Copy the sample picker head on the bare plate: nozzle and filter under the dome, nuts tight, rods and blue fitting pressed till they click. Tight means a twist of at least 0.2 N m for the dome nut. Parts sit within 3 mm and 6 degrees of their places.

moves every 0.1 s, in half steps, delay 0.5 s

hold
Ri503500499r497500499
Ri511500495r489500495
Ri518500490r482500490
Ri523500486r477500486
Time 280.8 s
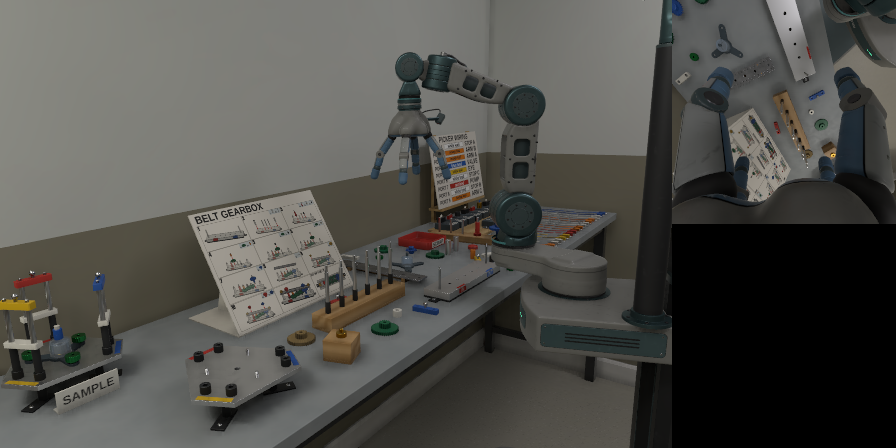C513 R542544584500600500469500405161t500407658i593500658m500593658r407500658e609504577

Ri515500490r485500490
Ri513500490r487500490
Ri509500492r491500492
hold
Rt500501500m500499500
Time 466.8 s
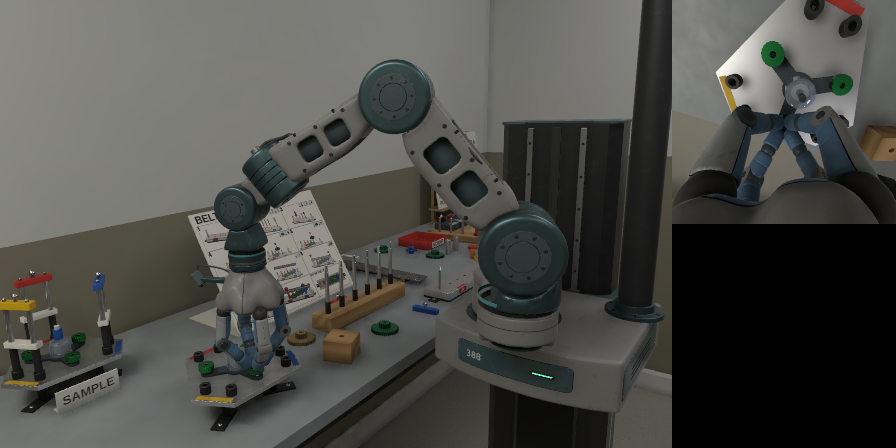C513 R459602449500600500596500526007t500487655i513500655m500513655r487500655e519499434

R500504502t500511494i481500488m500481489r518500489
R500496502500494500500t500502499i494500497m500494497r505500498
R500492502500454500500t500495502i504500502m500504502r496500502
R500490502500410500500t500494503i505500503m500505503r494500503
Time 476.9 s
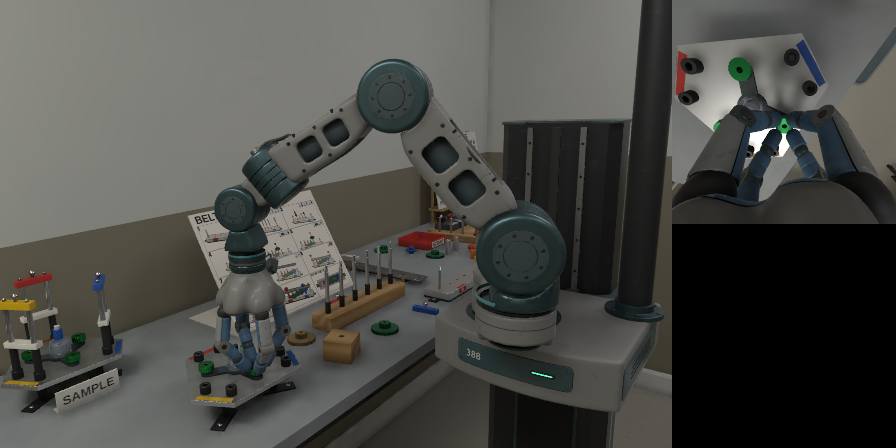C513 R459603450500600500550500413015t500483657i517500657m500517657r483500657e518498434

R500512500500620500500t500503499i494500498m500495498r505500498
R500512500500620500500t500503499i494500498m500494498r505500498
R500512500500620500500t500504498i493500497m500493497r506500497
R500512500500622500500t500504498i492500496m500492496r507500496
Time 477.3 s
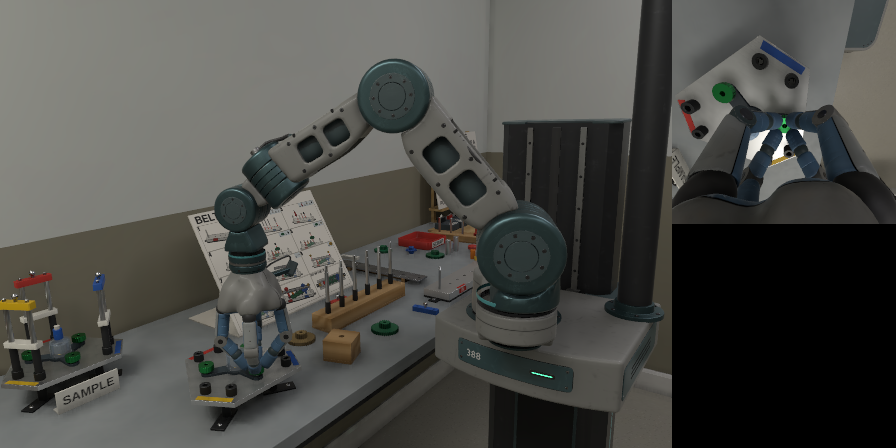C513 R459602450500600500488500401012t500485656i516500656m500516656r485500656e519499434

R500514500500622500500t500504498i490500495m500491495r508500495
R498512500498620500500i489500495m500490495r510500495e494510503
R498512500498620500500t500505497i488500494m500489494r511500494e498510502
R498512500500620500500t500506497i487500493m500488493r512500494e496508501
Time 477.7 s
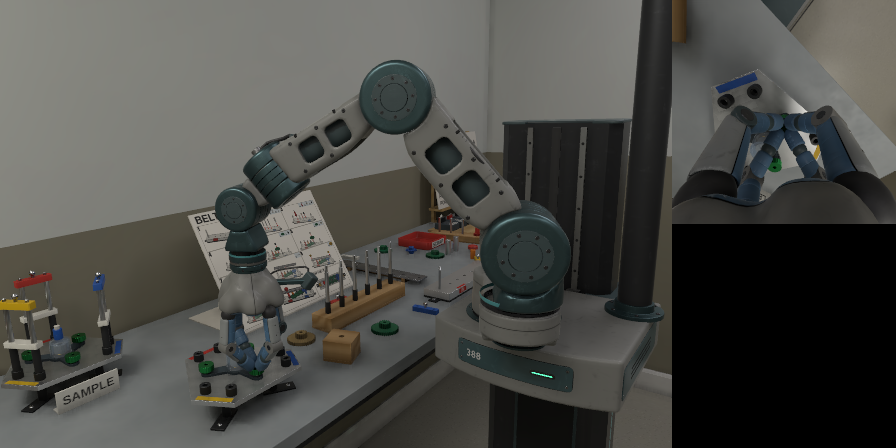C513 R460602450500600501417500445008t500487655i514500655m500514655r487500655e519499434

R498512500500620500500t500507497i486500493m500486493r513500493e496504501
R498512500500620500500t500508496i485500492m500485492r514500492e496504501
R498512502500620500500i484500491m500484491r515500491
R498514502500620500500t500509495i483500490m500483490r516500490
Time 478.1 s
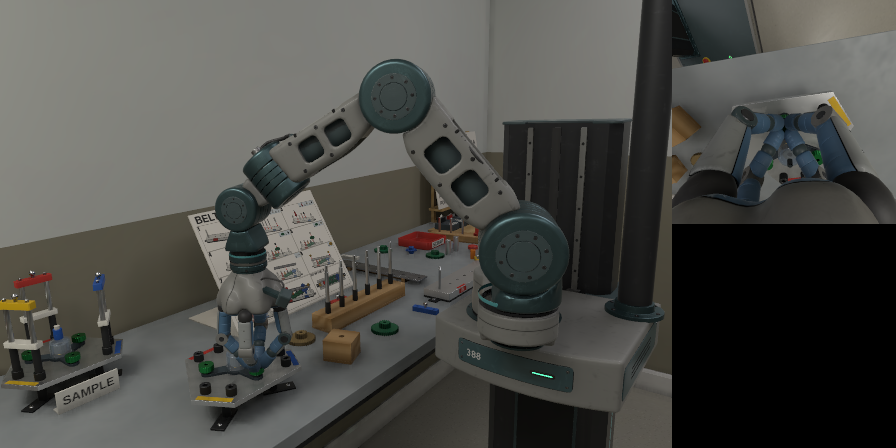C513 R460602450500600500404500528008t500487655i514500655m500514655r487500655e519499434

R498514502500622500500t500510494i482500489m500482489r517500489
R498514502500622500500i480500488m500481488r518500489
R498514502500620500500t500511494m500480488r520500488
R498514502500620500500t500512493i478500487m500479487r521500487
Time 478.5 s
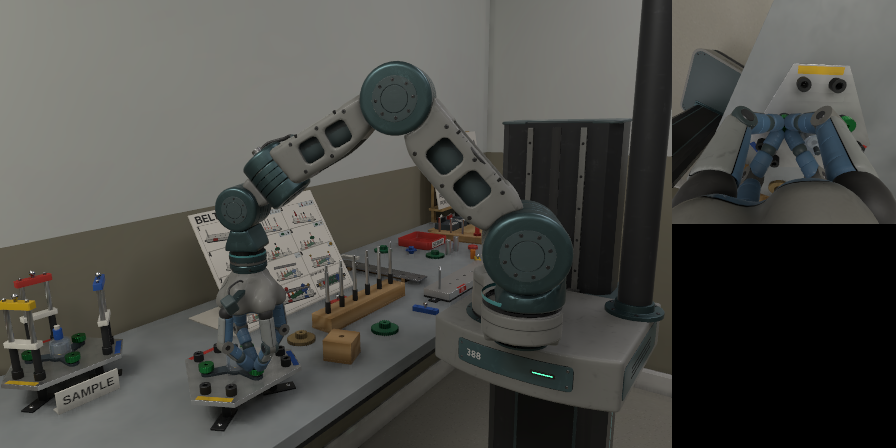C513 R460602449500600500459500591007t500487655i514500655m500513655r487500655e519499434

R499514504500622500500t500513493i477500486m500478486e498508500
R499514504500622500500t500513492i476500485m500477485r523500485e498510500
R499514504500612500500t500514492i475500484m500476484e496508501
R499514504500572498500t500515491i474500483m500475483r525500484
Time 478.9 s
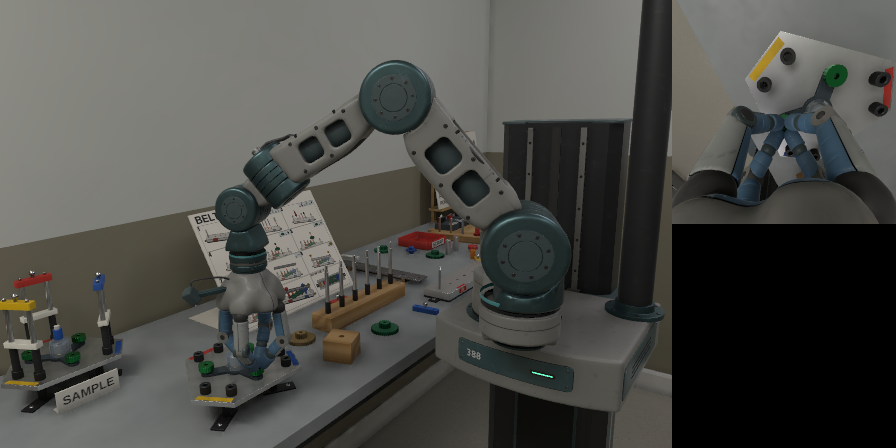C513 R460603449500600500543500591007t500487655i514500655m500513655r487500655e518499434

R501514504500530498500i473500482m500474483r526500483
Rt500516490i473500481m500473482r526500482
Rt500517490i472500481m500472481r527500481
R501512504i472500480
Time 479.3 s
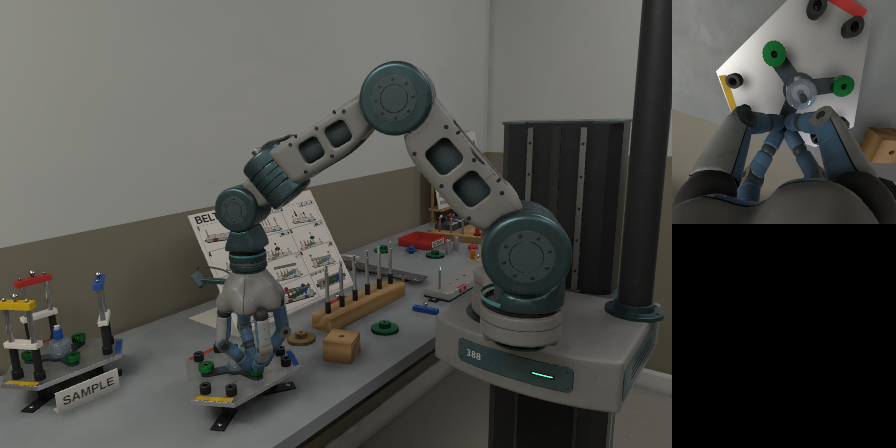C513 R459603449500600500596500527007t500487655i514500655m500513655r487500655e519499434

R500504502t500512493i478500487m500479487r521500487
R500496502500494500500t500502499i493500497m500493497r506500497
R500494502500454500500t500495502i504500502m500504502r496500502
R500492502500410500500t500494503i505500502m500506502r494500503
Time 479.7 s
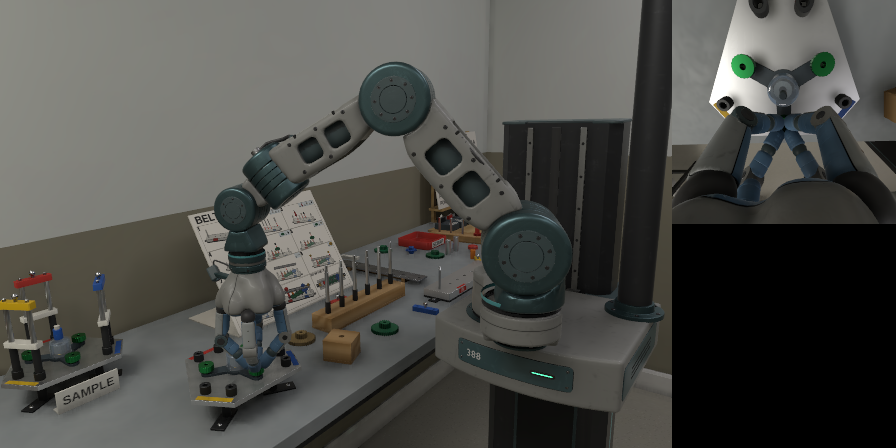C513 R459603449500600500600500506007t500487655i514500655m500513655r487500655e518499434

R500494502500388500500t500494503i507500503m500507503r493500503
R500500500500382500500i504500501m500504501r496500501
R500500500500382500500t500499500
R500500500500382500500m500499500e502504498
R500500500500382500500t500501500m500499500
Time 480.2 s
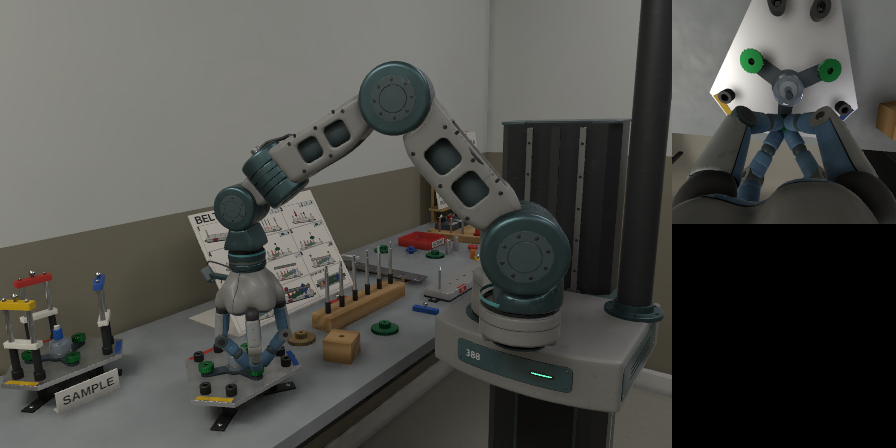C513 R459602450500600500593500538013t500484656i515500656m500515656r485500656e519499434

R500500500500382500500
R500502500500382500500
R500502500500382498500i499500500
R500500500500384498500
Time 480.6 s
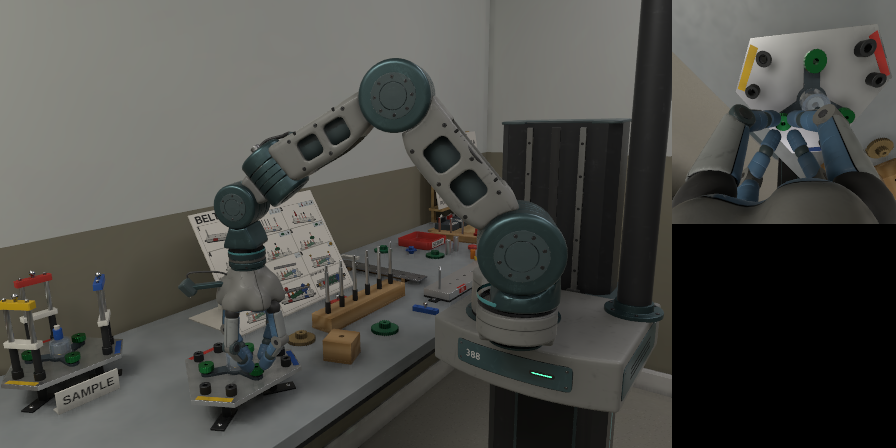C513 R459601450500600500531500595019t500481657i519500657m500519657r481500657e519499434

R500500500500384500500e500504500
R500500500498382500500
R500498500500382500500
R498500500500382500500
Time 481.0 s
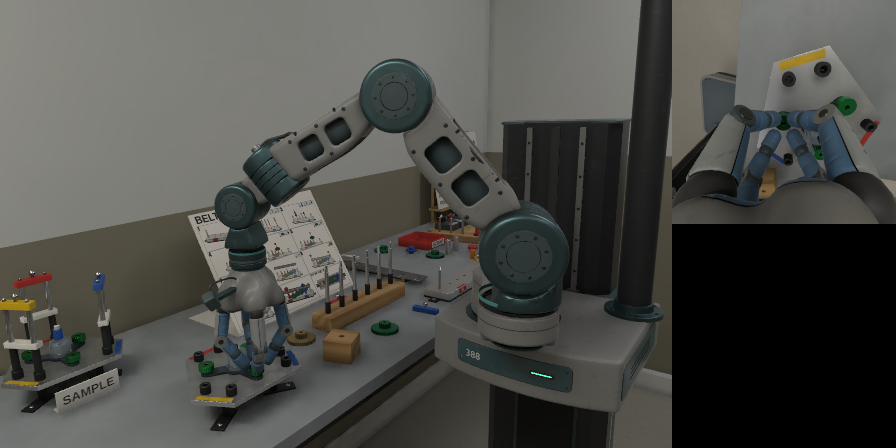C513 R460602450500600501448500585018t500482658i519500657m500518657r481500657e519498434

R500502500500382498500
R500500500500382498500e500504498
R500500500500384500500
R502500500500384500500
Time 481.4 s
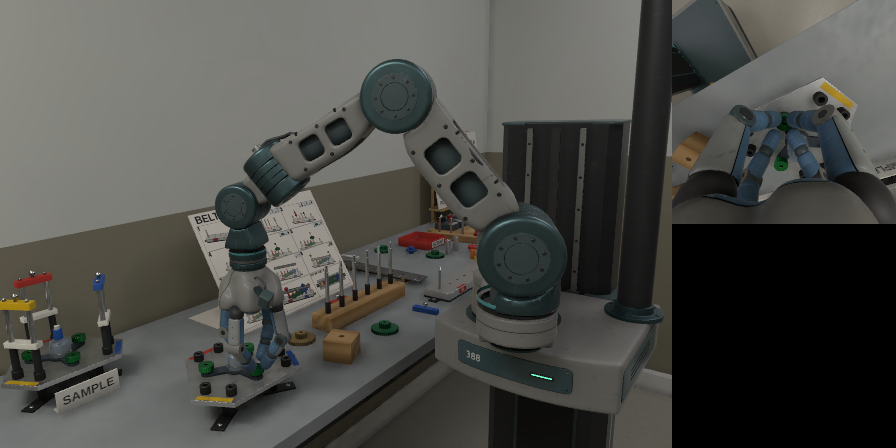C513 R459601450500600500401500516018t500482658i518500657m500518657r481500657e519498434

R500502500500382500500
R500500500500382500500
R500500500500382500500
R500500500500382500500e502504498
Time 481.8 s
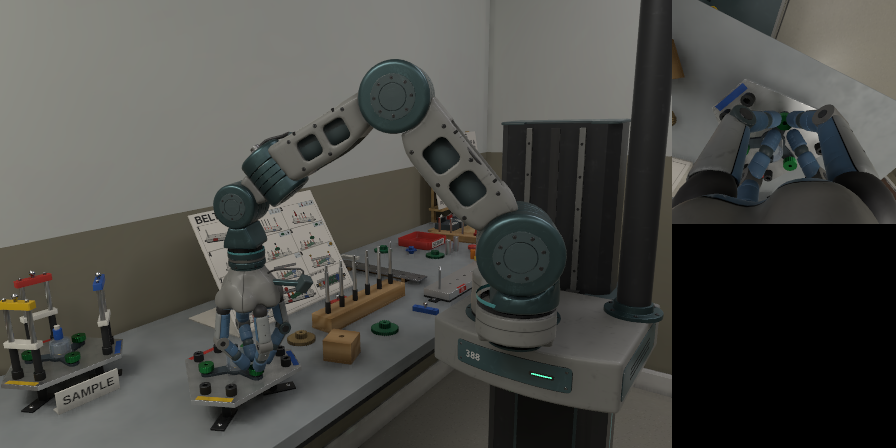C513 R459601450500600500424500435018t500482658i518500657m500518657r481500657e519499434

R500502500500390500500
R500510500500432500500
R500518500500474500500
R500516500
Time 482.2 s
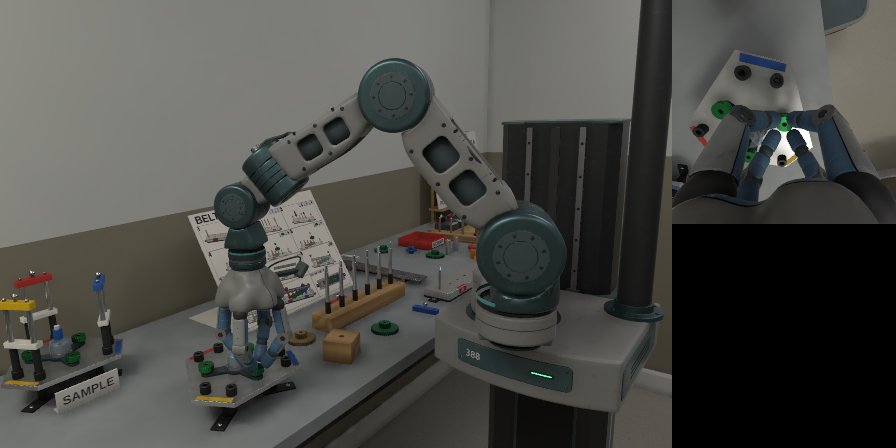C513 R460601450500600500500500400018t500482658i518500657m500518657r481500657e518498434

Rr501500500
hold
Ri501500501
Rt500506497i493500497m500494497r507500497
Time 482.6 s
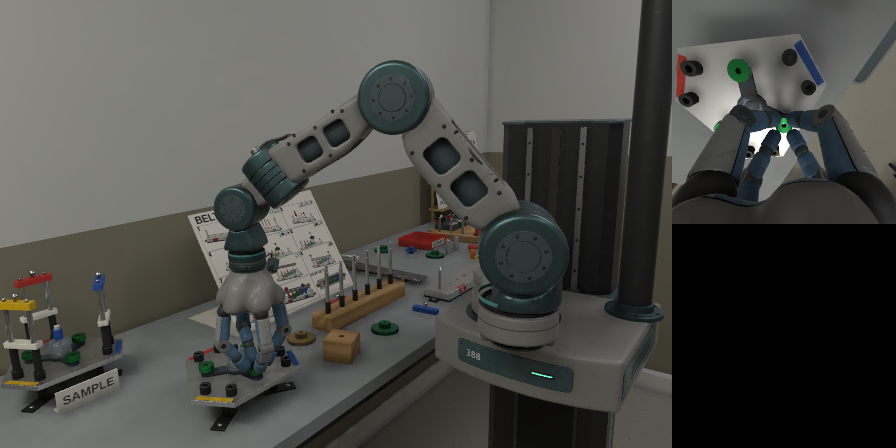C513 R459603450501600500551500414018t500482658i518500657m500518657r481500657e518499434

Rm500493497
R500510500500510500500
R500510500500550500500i493500497
R500510500502592500500
R500510500502614500500
R500510500500620500500
R500510500500622500500e498508500
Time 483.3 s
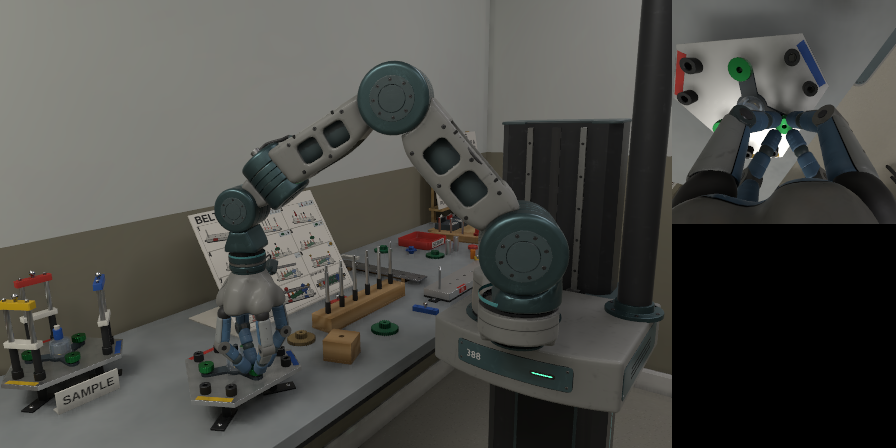C513 R459603450500600500550500414016t500483657i517500657m500517656r482500657e518499434

R500510500500620500500e498512498
R498510500500620500500
R498512500500620500500
R498512500500620500500
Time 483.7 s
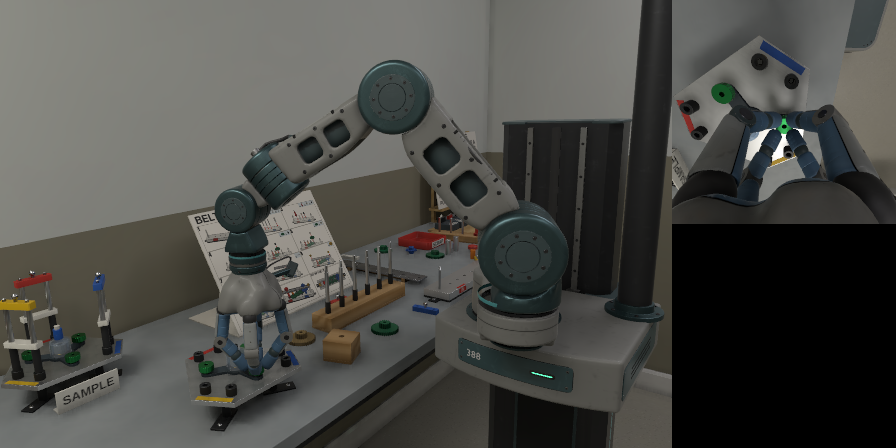C513 R460603450500600501488501401015t500483657i517500657m500517656r482500657e518499434

R498510502500620500500
R498510502500622500500
R498512502500622500500
R498512502500620500500
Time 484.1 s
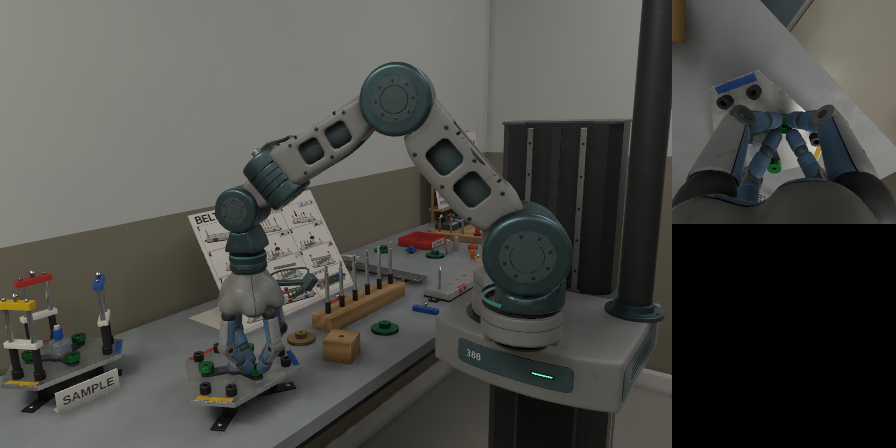C513 R460603450500600500417500445015t500483657i517500657m500517656r483500656e518499434

R498512502500620500500
R498512502500620500500e498508500
R501512504500622500500e500510502
R501512504500622500500
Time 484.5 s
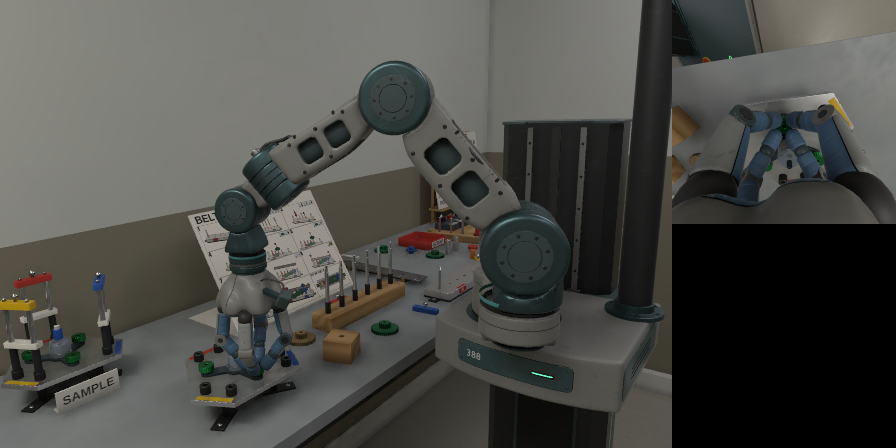C513 R460603449500600501404500528015t500483657i517500657m500517656r483500656e518499434

R500512502500620500500
R500512502500620500500
R500512502500620500500
R500512502500620500500
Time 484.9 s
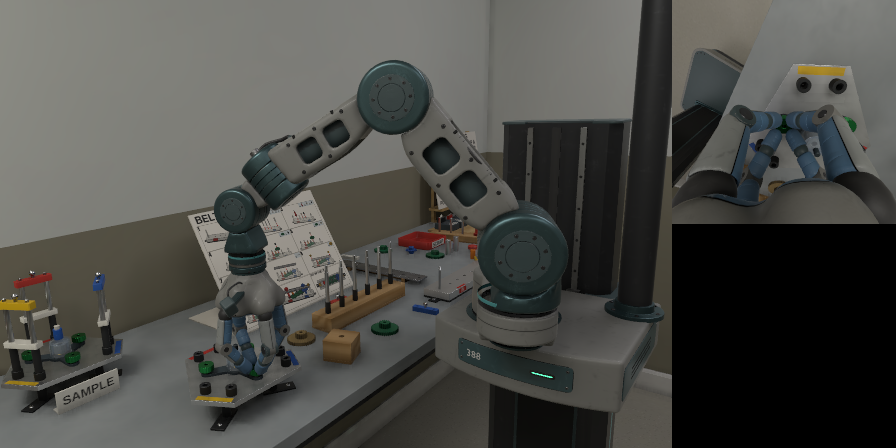C513 R459603449500600500459500591015t500483657i517500657m500517656r483500656e518500434

R500512502502622500500
R500512502500622500500
R500512502500612500500t500503499r506500497e498508500
R500512502500572498500e498510500
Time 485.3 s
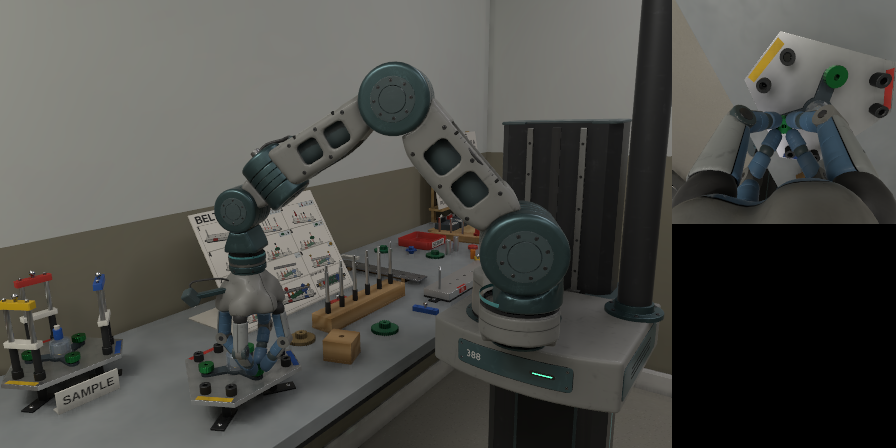C513 R459603449500600500542500591015t500483657i517500657m500517656r483500656e518499434

R500512500500530498500
hold
hold
R500502500
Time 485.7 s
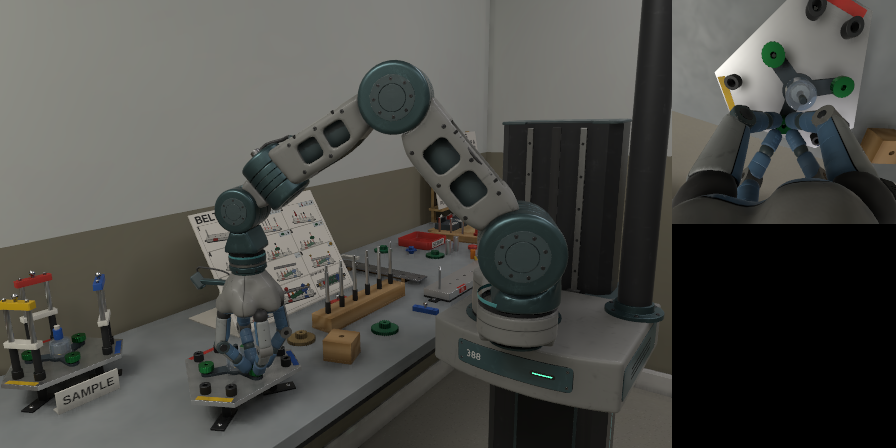C513 R459603450499600500596500527015t500483656i516500656m500517656r482500657e518499434

R500496500500492500500i495501498r505501498
R500494500500452500500
R502494500500410500500t500503499i497500499m500496499r504500499
R500496500500388500500t500503499i496500498m500495498r505500498
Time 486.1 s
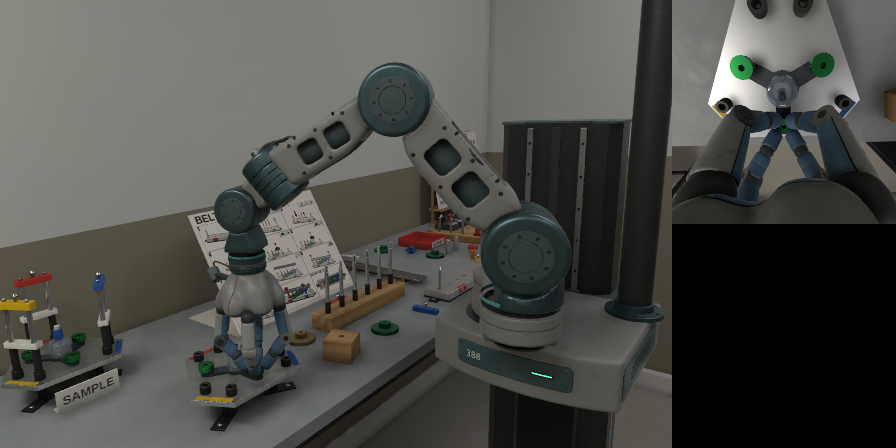C513 R459603450500600500600500505015t500483657i516500656m500517656r483500656e518500434

R500500500500384500500t500495502i507500503m500506503r494500503
R500500500500382500500i507500503
R500500500500382500500r494500503
R500500500500382500500
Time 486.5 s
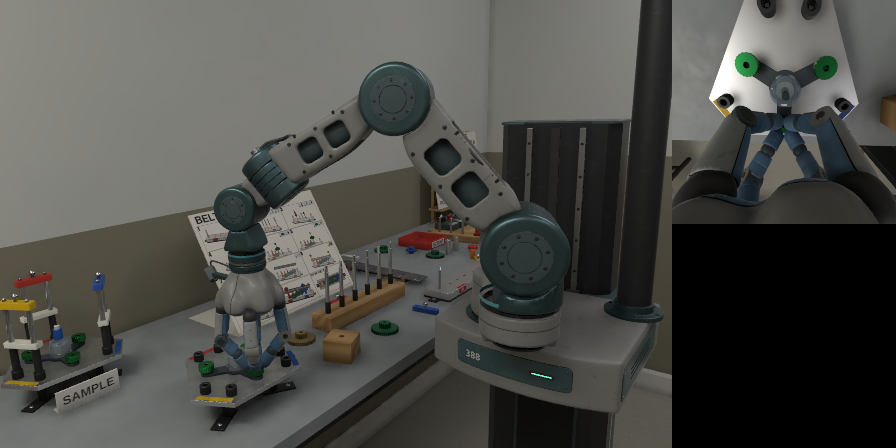C513 R459602450500600500596500529008t500486656i512500655m500513655r487500654e519499434

R500500500500382500500
R500500500500382498500
R500500500500382498500
R500500500500384500500
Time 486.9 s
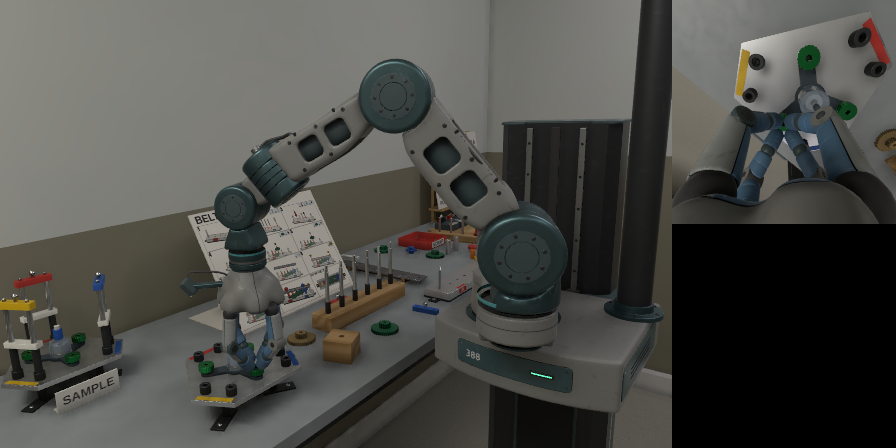C513 R460602450500600500541500591015t500482657i517500657m500517657r483500656e519498434

R500500500500384500500e506510497
R500500500500382498500
R500500500500382498500
R498500502500382500500
